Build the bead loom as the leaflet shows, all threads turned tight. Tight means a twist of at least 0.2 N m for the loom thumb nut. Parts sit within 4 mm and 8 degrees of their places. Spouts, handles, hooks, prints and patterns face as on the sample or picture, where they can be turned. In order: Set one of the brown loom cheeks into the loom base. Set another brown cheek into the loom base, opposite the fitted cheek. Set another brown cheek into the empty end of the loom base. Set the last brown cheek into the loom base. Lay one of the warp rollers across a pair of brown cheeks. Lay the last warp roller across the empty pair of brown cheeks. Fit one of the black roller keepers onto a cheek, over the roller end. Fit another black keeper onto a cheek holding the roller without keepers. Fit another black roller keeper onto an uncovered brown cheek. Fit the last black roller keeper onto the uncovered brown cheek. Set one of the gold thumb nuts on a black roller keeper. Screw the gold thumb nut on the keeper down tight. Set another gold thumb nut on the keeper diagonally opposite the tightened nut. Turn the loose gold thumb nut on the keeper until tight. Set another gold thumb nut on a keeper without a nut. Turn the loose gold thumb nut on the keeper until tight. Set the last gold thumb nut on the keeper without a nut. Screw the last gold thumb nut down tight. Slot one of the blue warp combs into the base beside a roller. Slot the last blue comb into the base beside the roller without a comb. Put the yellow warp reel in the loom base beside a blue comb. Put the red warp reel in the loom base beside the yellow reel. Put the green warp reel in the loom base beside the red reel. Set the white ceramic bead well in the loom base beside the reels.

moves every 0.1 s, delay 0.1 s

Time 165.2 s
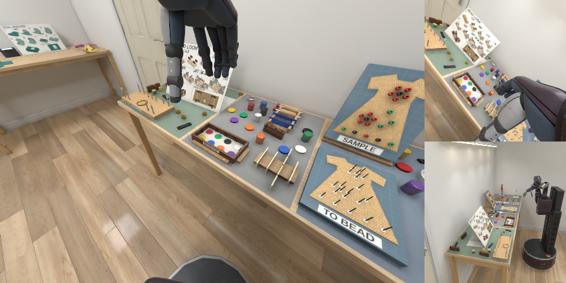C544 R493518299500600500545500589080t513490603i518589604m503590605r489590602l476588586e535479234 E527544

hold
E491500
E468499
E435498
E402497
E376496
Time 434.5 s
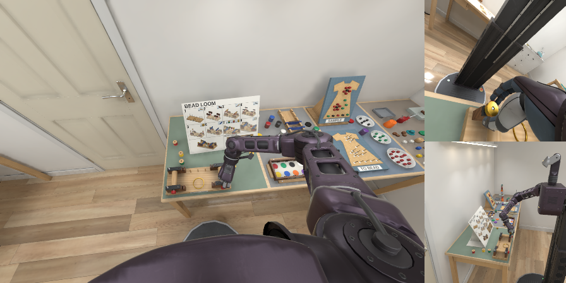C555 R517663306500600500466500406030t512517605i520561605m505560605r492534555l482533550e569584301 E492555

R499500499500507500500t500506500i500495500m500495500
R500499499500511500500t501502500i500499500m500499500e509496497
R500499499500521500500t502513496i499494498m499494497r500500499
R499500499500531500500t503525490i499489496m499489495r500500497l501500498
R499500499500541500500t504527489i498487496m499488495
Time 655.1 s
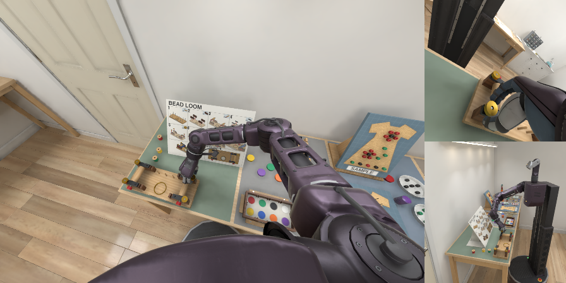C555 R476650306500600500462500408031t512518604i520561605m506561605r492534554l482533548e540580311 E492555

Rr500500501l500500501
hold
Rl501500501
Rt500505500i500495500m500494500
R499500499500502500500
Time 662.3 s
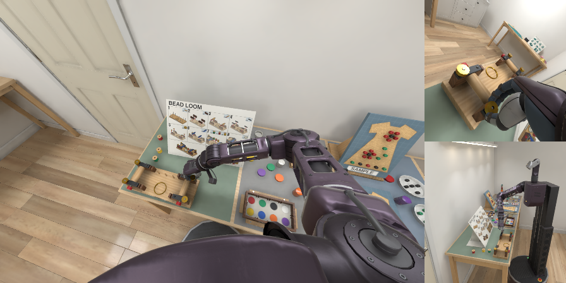C555 R477651306501600499402501518017t512525604i521555605m505555605r492534551l482534545e563590300 E492555

R499500501501554500500t503515496i498492498m500492497r500500498
R499499501501554500500t502514496r500501498l500501498e485540470
R499499501501544500500t502514496m500493498
R499499501501524500500t501513496i499493498m500494498r500501499
Rr500501499
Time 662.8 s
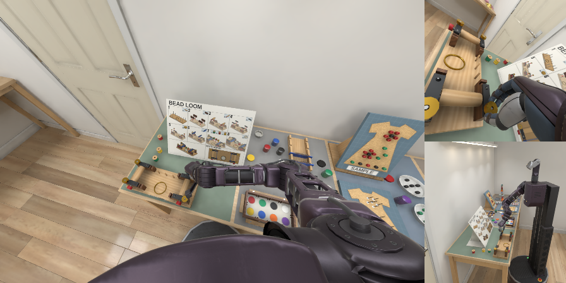C555 R477650306500600499439500580018t513524604i520555606m505555605r492535548l482535543e560605289 E492555

Rt501513496
hold
R500500500500499499500t501511497i499495498m500496498
R500500500500494499500t500504499i499498499m500499499
R500500500500486500500t500499500i500501500m500501500
R499500500500468500500t500497500i500503500m500503500e515475519
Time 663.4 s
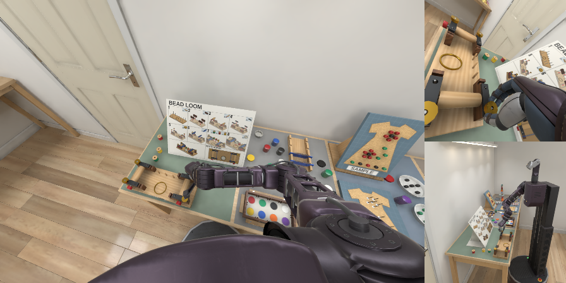C555 R477650306500600500438500578020t513523604i521556605m505556605r492535547l482535543e560605289 E492555

R499500499500451500500t499495500i500505500m500505500
R499500499499442500500t499495500i500505500m500505500r500500503l500500502
R499500499499441500500t499497500m500503500r500499503l500499503
R500499500499447500500r500499506l500498505
R500499502500455500500i499500500l500499503
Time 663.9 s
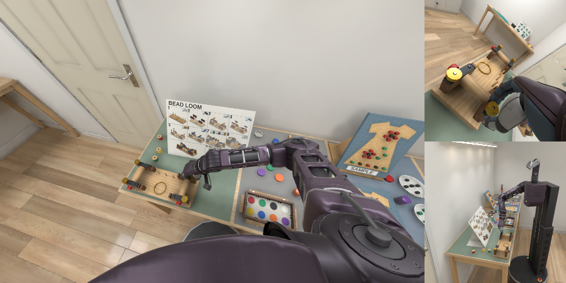C555 R476651305501600500400501505031t513517604i521561605m505561605r492535550l482534545e561583305 E492555

R500499502500458500500r500499504l500500503
R499499502500454500500r500500502
R499499499499450501500l501500502
R498499498499446501500r500500501
R498499498499443501500
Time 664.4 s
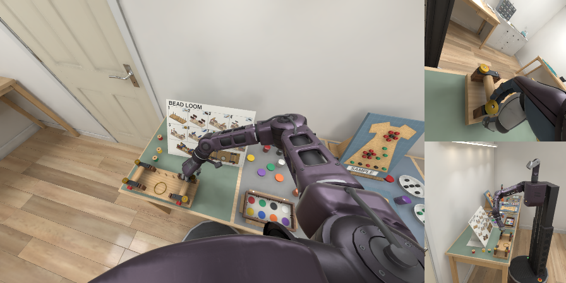C555 R477651306501600501427501432031t512517604i520561605m505561605r492534555l482533549e547579311 E492555

R498499499499456500500e463500503
R499499499500478500500
hold
hold
hold
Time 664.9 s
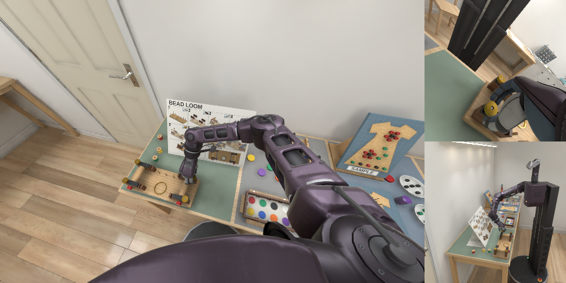C555 R477650306500600500468500405031t512517604i520561605m505561605r492534556l482533550e538578312 E492555

hold
R498500499500502500500t500502500i500497500m500497500
R499500499500504500500t500505500i500495500m500495500
R500500499500507500500i500495500m500495500
R500500499500512500500t500505500i500495500m500495500
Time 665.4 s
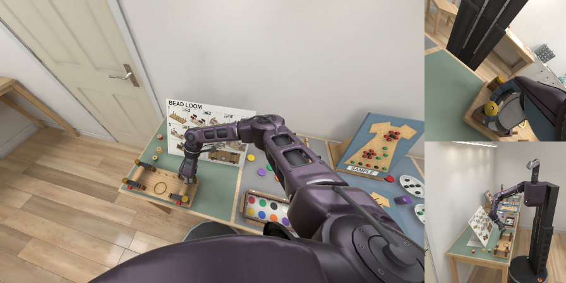C555 R477650306500600500465500406025t513520604i520558605m505558605r492534556l482533550e540579311 E492555

R499500499500521500500t500504500i500496500m500499500
R500500500500530499500t500505499i500497499m500497499
R500500500500541499500t502517494i499492497m500492496r500500498l500500499e531494498
R500500500501547500500t503520493i498490496m500489495l500500498
R499500500501547500500t503520493i498489496m499489495r500500497
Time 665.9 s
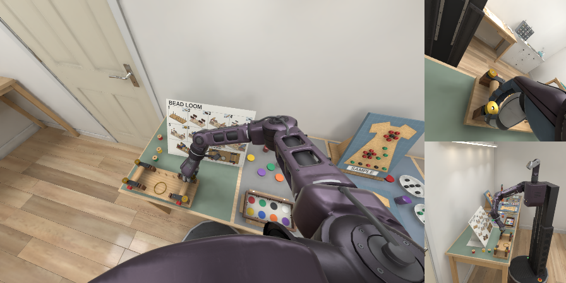C555 R477651306501600500424501435018t512525604i520556605m505556605r492534555l482533549e552577311 E492555

R499499499500543501500t503522492i498486496m499487495l500500498e523497496
R499499498500542501500t504525489i498485495m499486494r500500498l500500498e526519484
R499499498500545500500t504527489i497484495m500485494r500500498
R499499499500548500500t504525490i497487496m500487495r500500498l501501498
R499499500500551500500t504524491r500500498
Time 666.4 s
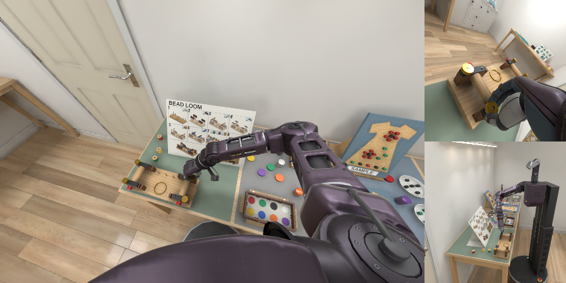C555 R477651305501600500400501505017t512525604i520555605m505555605r492534551l482533546e563587302 E492555

R499499501501553500500t504521492i498488496m500489496r500500498l500500498
R499500501501554500500t503519494i499489497m500490497r500500498l500500498e489543468
R500499500501549500500t502516495i499491497m500492497
R500499500501531500500t501515495m500493497r499501499l500501499
Rt501513496i498493498m500494497
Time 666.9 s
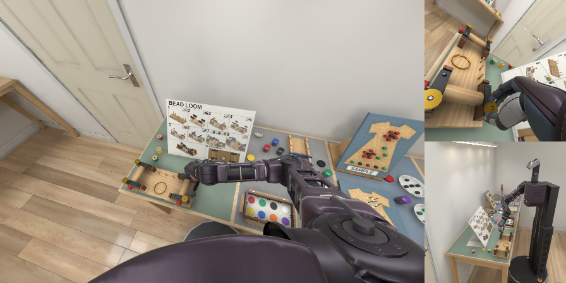C555 R477651306500600499438500578018t513524604i520555605m505555605r492534549l482534543e559606288 E492555

Rt501512496
Rt501514496i499492498r500501499
Rt501515495m499493497
R499499500500496500500t500507498i499496499m500497499
R499500500500490500500t500499500i499501500m500501500r500499501
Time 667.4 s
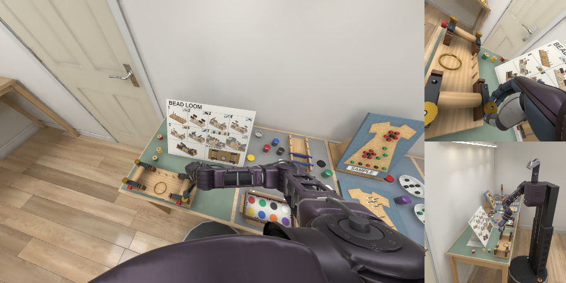C555 R477651306500600500441500581018t513524604i521555605m505555605r492535548l482535543e559606288 E492555

R499500500500474500500t500497500i499503500m501503500e512479517
R499500499500455499500t500496500i500505500m500505500
R500501499499444499500t499496500m500504500
R500500499499442500500i500503500m500503500r500500501l500499501
R499499500499446501500r500500503l500499503
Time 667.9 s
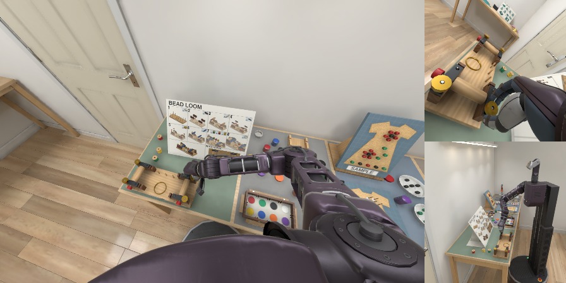C555 R476651306501600500404501529028t513519604i520560606m506560605r492534548l482535543e563589301 E492555

R499499501499454501500m500501500
R500499502500460500500r500499503l500499505
R500499502500459499500r500500504
R499499500500454500500
R498499498499448501500r500501503
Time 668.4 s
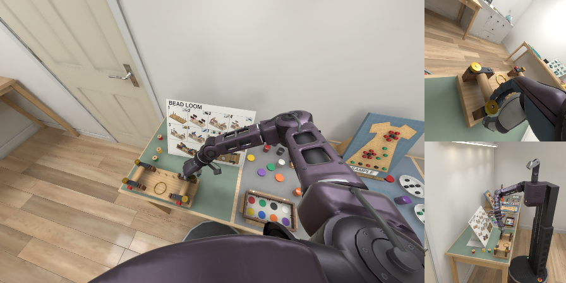C555 R477651307502600501411502453030t513517604i520561606m506561605r492533554l482533549e552576311 E492555

R498499497499443501500
R498499498499448500500
R499499498500467500500l501500501
hold
hold
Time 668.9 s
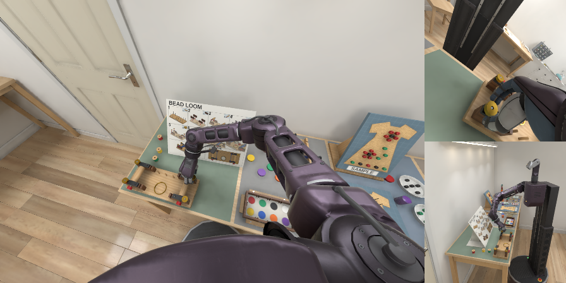C555 R477651306500600500467500406031t513517604i520561606m506561605r492534556l482533550e539579311 E492555

hold
hold
hold
R498500500500501500500t500505500i500494500m500495500
R499500500500503500500
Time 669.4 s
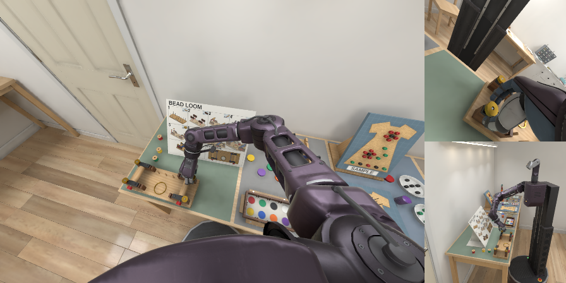C555 R477651306500600500468500405030t513518604i520561606m506561605r492534556l483533550e538579311 E492555

R499500499500507500500i500494500m500495500
R500500499500512500500t500504500i500499500m500496500
R500500499500521500500m500500499e518497500
R499500500500531499500t500505499i499495499m500497499
R499500500500541499500t502517495i499488497m499491497r500500498l500500498
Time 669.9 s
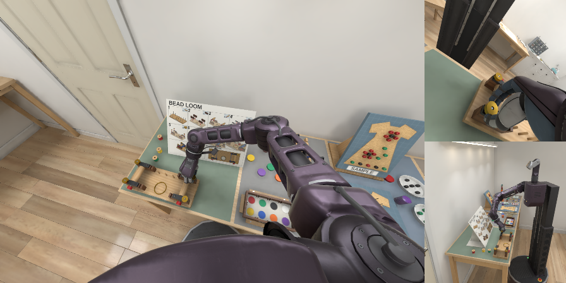C555 R477651306500600500447500415022t512522605i520557606m506557605r492534556l483533550e545578311 E492555

R499500500501547500500t504526489i498483494m499485494e531491499
R500500500501546500500t504527489i497483494r500500497l500500498
R500500499500542501500t504525490i497483494l500500498e520491499
R500500498500539501500t505522492i497484495m500488496r500500498
R499500498500539500500t505520493i498486496m500490496r500500498l501500498
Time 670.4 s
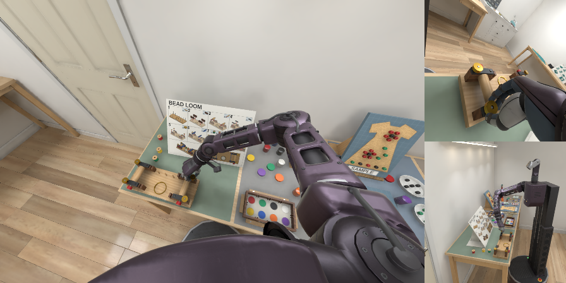C555 R477651306501600500404501473017t511525604i521555606m505554605r492534553l482533547e557575310 E492555

R499500498500541500500t505518494i497488496m500491497r500500498
R499500499500546500500t506515495i498490497m499493497r500500498l500500498
R499500499500551500500t506512497i498491498m499494498r500500498l500500498
R499500499501553500500t505510498i498492498m500495499r500500498
R499500499501553500500m500496499r500500498l500501499
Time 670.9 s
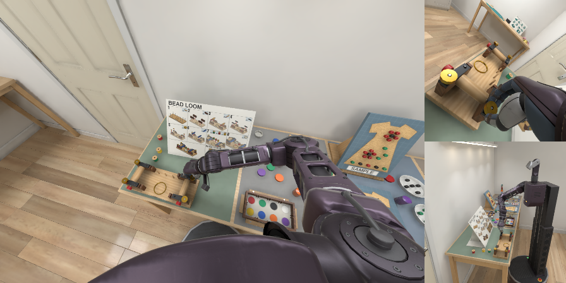C555 R476651306500600499412501548018t512523604i521555606m505554605r492534550l482533545e563597295 E492555

R499500499501540500500i498493498r500501498l500501499
R499500499500521500500t504510498m500497499
R499500499500506499500i499494498l500501499
Rt503509498r499501499
R499500499t503507498i499495498m500499499
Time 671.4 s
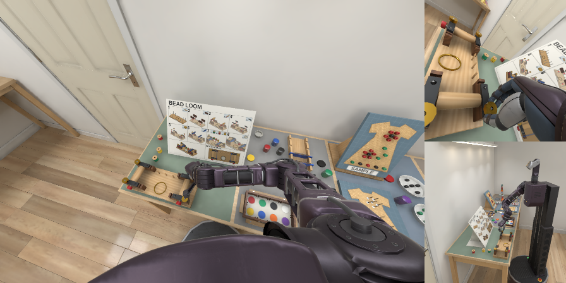C555 R476651306500600500442500581019t513522605i520555606m505554605r492535548l482534543e559605289 E492555

R499500499500498500500t502504499i499497499r500501500
R499500499500493500500t500501500i500499500m500499500r501500500
R499500499500483500500t500499500i500501500m500501500e509486511
R499500499500464499500t500497500i500503500m500503500r500499500
R500501499500449499500t500494500i500507500m500507500r500499501l500499501
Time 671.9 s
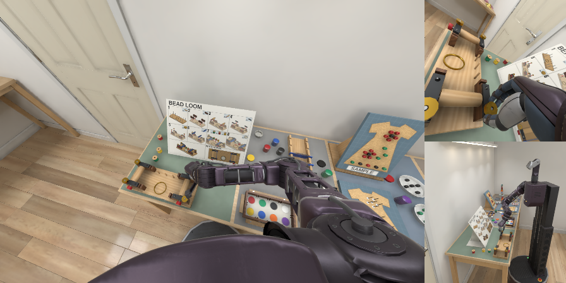C555 R476651306500600500429500570022t513521605i520556606m505555606r492535547l482535543e562599294 E492555

R500500499500442500500t500496500i500506500m500507500r500499504l500500503e504448537
R499499500499444501500t500499500i500503500m500504500r500499503l500499503
R499498501499452501500m500501500r499499505l500499505
R499499502500460500500m500499500
R500499503501464500500r500500503l500499503e477476516
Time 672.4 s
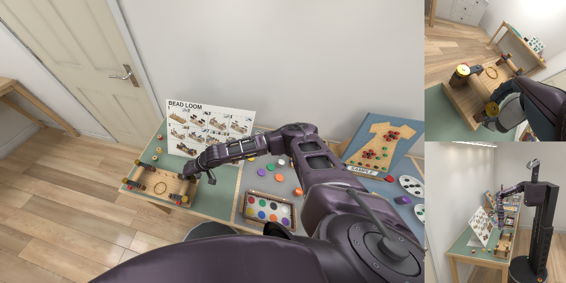C555 R476651305500600500401500488032t513517605i520562606m505562605r492533552l482533547e556574311 E492555

R500499502500461499500e485505502
R499499499499454500500r500500502
R499499497499447501500l501500501
R498499498499442501500e458507502
R498499498500451500500
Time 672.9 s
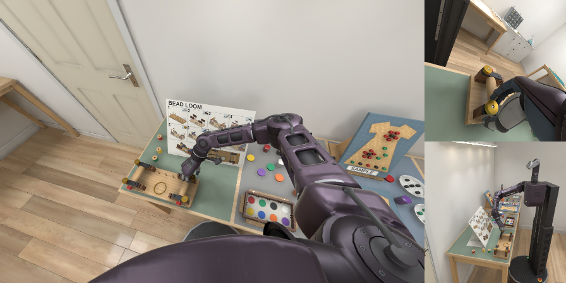C555 R477651306500600500437500422031t513517605i520562606m505561605r492533555l482533550e543578311 E492555

R498499499500471500500
hold
hold
hold
R499500499500502500500t500505500i500493500m501495500
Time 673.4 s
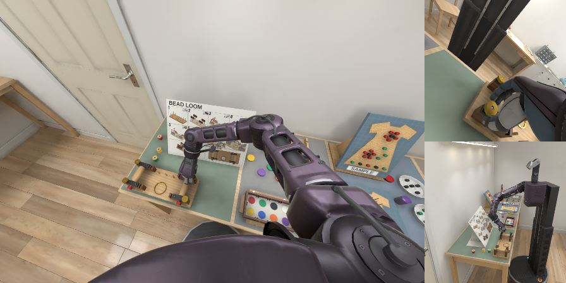C555 R477651306500600500468500405031t513517605i520562606m505561605r492533556l482533550e537578312 E492555

R499500499500504500500
R499500499500507500500t500505500i500493500m500494500
R500500499501512499500t500501499i500497499m500499499
R500500500501521499500t500508498i499494498m500496498r500501499l500500499
R500500500500530500500t502517495i498490497m500493497r500500498l500500498e524496500
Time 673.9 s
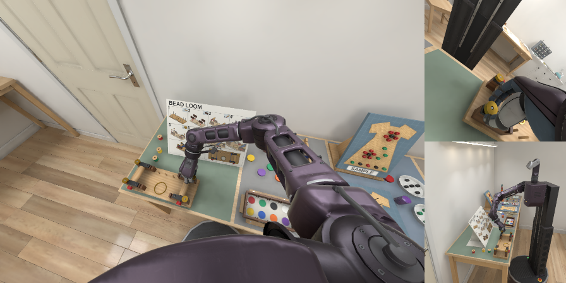C555 R477651306501600500456500410022t513522604i520556606m505557605r492533556l482533550e542579312 E492555

R500500500500541500500t503525490i498486495m499488495r500500497
R500500500500548500500t504529488i498483494m499485494l501500498
R499499500501547500500r500500498l501500498
R499499499500541501500t504526489r500500498e519492499
R498499498500539501500t505523491i496486495m499488495r500500498l500500498e524512489
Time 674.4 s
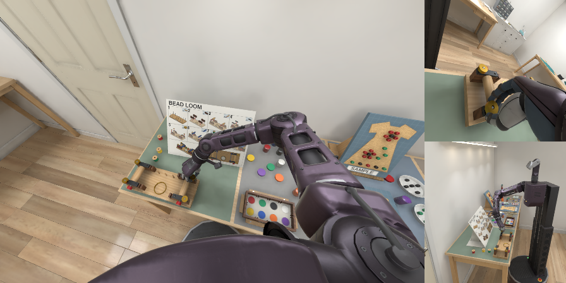C555 R477651306501600501408501461017t511525604i522554605m505555605r492533552l483533547e554574311 E492555

R498500498499541500500t505521492i496488496m499490496r500500498l500500498e528536476
R499499499500545500500t505517494i497491497m500492497r500500498
R499499500501550500500t505515495i498492497m501494497r500500498l500501498
R499500501501553500500t505514496m500494498r500501498
R499500501501554500500t504514496i498492498m500494498e493544467
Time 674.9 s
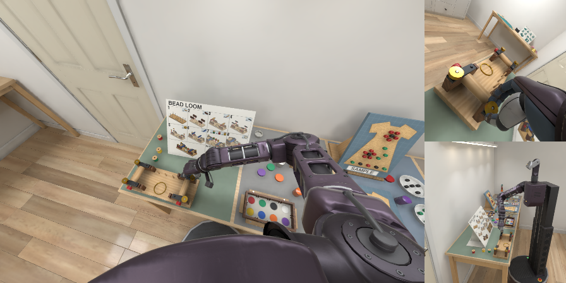C555 R476651306500600499406501534018t512524604i521554605m505555605r492533549l482533544e564595296 E492555

R499499500501552500500t504516495i498491498m500493498l500501499e482535475
R499499500501536500500t503519494i497490497m500493497r500501499
Rm500492497
R499499501500504499500m500493497
Rr499501499
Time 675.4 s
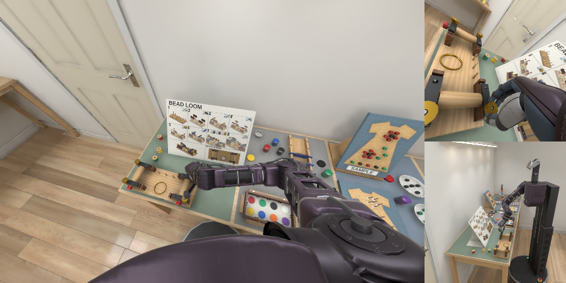C555 R477651306499600500441500581018t513523604i520554605m505555605r492535548l482535543e559605290 E492555

hold
R499499500500497500500t502511497i499494498m500496498
R499500500500492500500t500501500i500499500m500499500r501499500
R499500500500480499500t500498500i500502500m500502500
R499500499500461499500t500496500i500504500m500504500
